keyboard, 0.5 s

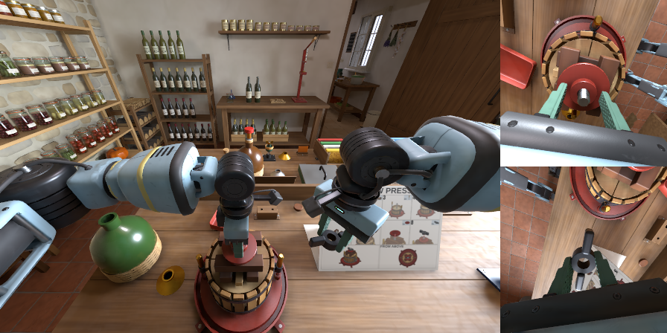R 178 336 214, 0 100 0, -56 0 83, 35. L -27 395 243, 0 100 0, 0 0 -100, 55. Base. Camera 637, 0 57 83, 100 0 0

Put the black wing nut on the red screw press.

R> a28 r1 w4 x10 L> a55 r35 w3
